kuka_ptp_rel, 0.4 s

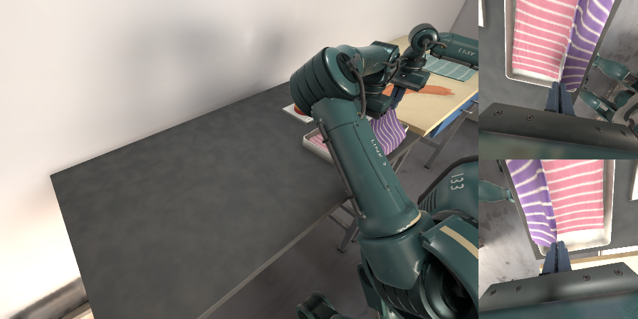R joints 114 53 -97 97 -73 101 -59, 457 -271 112, -2 0 -100, 97 23 -1, 3. L joints 128 5 -110 87 -50 80 -5, 406 -41 114, -1 0 -100, -97 -23 1, 2. Torso joints 244. Base. Camera 36 519 540, 66 -34 -68, -46 -89 0

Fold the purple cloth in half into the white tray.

R: PTP_REL {A1 -5.12, A2 -5.49, A3 -1.32, A4 -8.14, A5 -3.20, A6 -4.38, A7 -3.50}
R: GRIP(5.7)
L: PTP_REL {A1 -5.50, A2 -0.51, A3 -3.23, A4 -5.52, A5 -3.29, A6 -1.35, A7 -4.57}
L: GRIP(4.0)
